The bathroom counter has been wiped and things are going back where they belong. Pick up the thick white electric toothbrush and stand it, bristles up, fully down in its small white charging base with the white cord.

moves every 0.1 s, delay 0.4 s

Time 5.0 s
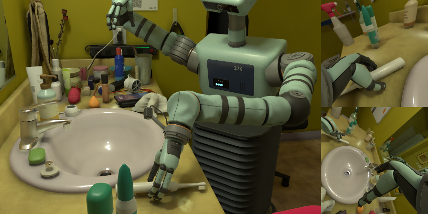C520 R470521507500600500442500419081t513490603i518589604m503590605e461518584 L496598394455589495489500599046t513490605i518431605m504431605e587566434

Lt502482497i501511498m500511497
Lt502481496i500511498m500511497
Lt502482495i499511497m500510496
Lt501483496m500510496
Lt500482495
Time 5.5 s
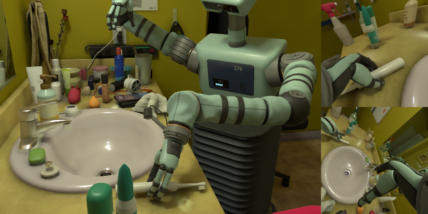C520 R470521507500600500442500419081t513490603i518589604m503590605e461518584 L496598394455589495489500599026t514478605i519439605m503439605e587566434

Lt499482495
hold
Lt499481494
hold
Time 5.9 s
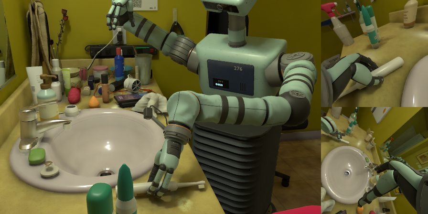C520 R470521507500600500442500419081t513490603i518589604m503590605e461518584 L496598394455589495489500599021t515476605i519442605m503443604e587566434

Rt500502501i500498501m500497500 L502497501
R502499498501501498500t500505501i500495501m500495500 L502491502
R503499495502503496500m500495500 L503484503499501501500
R503500490504505493500t500504501m500499500 L505478505497504505500
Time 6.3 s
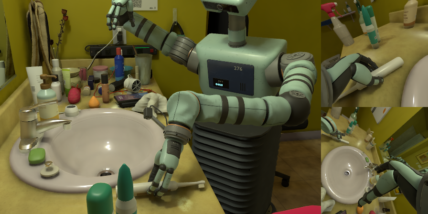C520 R470521507500600500442500419081t513490603i518589604m503590605e461518584 L496598394455589495489500599021t513476605i519442604m503443604e587566434

R504502486505507489500t500508501i500497501m500498500 L508475506495508508500
R505503484506509487500t500501500i500499500m500498500 L509480506494510510500e527500490
R505503483507510487500t500504501i500497501 L509486505493511512500e529504491
R505503483507509486500t500508501i500494501m500496500 L508489506493512513500
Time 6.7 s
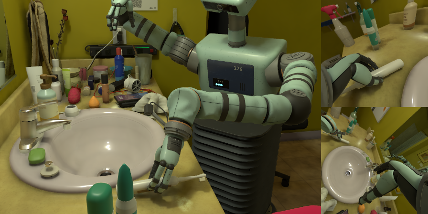C520 R471522505505600502439505421078t513494604i518584605m503585605e461516580 L496594394454588495490501600021t513476605i519442604m502443604e590564432

R506503483507509486500t500498499i500500499m500499500 L508489507493512512500
R505504484507510487500t500496499i500502499 L507489507492512512500
R505504484507510486500 L506490507492512513500
R506504484507509486500 L505491508493513513500
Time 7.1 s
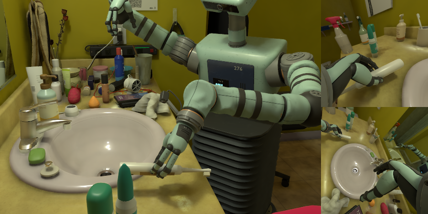C520 R473523498525596511432526431072t513498605i518582606m503583605e461514570 L499586397439579494504510599021t513476605i519442604m502443604e603566428

R507504484506509487500 L505491508493512512500
R507504485506509487500 L504490508492512512500
R507504486507509486500 L503490509492512512500
R507504486507510486500 L503490510493512513500
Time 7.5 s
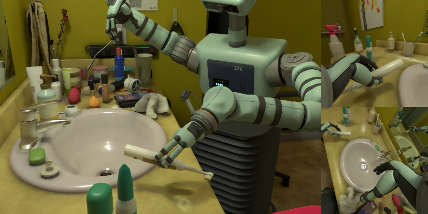C520 R476525490548587516431548445073t513497605i518582605m503582605e462513560 L501582400425566498519524595021t513476605i519442604m502443604e614570427

R507504486507510486500e504503480 L502490510493512513500
R508504486506509486500e504503481 L501490510493512512500
R509504486506509486500e502509480 L501489510493512512500
R510505487507510486500e501511480 L501489511493512513500
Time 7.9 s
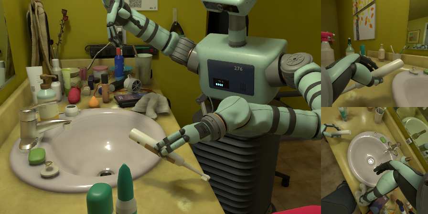C520 R479527483567573516437567461074t513496605i518582605m503582605e463515551 L502578403415552506530540587021t513476605i519442604m502443604e620576428

R510505488507510486500e500512482 L500488512492512513500
R511505489507509486500 L499488512492512513500
R512505489507509486500 L499487513493512513500
R513504490506509486500 L499487513493512512500
